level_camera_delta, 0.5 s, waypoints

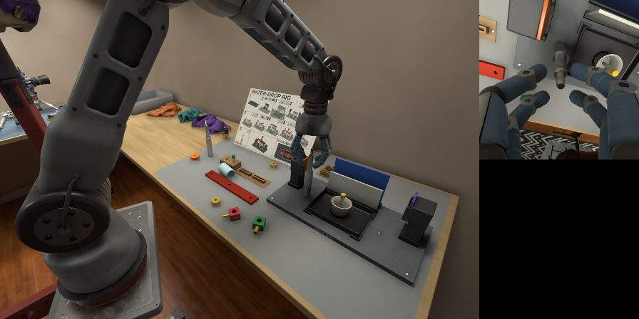R 190 350 562, 1 100 1, 90 0 -44, 25, tips 19 -21 146, 18 20 147, -18 21 147, -18 -20 147. Base. Camera 1291, -3 52 86, 100 6 0

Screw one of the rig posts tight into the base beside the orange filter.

R521500502499362499501t500499501i500500500m500500500r500500500 B500500500
